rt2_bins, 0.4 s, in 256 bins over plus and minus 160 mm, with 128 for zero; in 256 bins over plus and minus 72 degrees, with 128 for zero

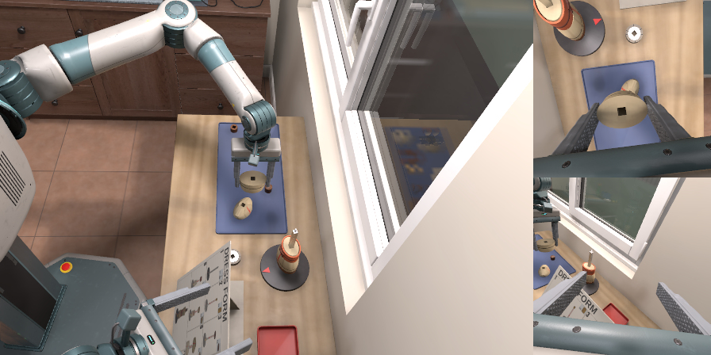R 629 -191 400, 71 55 -43, 67 -72 17, 128. L 646 273 180, 0 -5 -100, -99 -15 0, 79. Base. Camera 666 -423 1189, 2 58 -81, 99 9 8

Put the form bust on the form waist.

0 128 128 128 128 128 128 0 138 107 147 128 128 158 118 128 128 128
